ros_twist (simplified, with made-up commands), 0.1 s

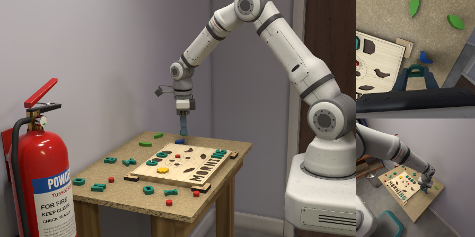R 573 -221 64, 0 0 -100, 30 -95 0, 35. Base. Camera 92 1282 579, 30 -91 -29, -95 -31 -3

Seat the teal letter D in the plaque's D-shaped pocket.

twist: {linear: {x: 0.015, y: 0.094, z: -0.003}, angular: {x: -0.01, y: 0.00, z: -1.49}}
gripper: {position: 0.000}
cmd_vel: {linear: {x: 0.000, y: 0.000}, angular: {z: 0.00}}
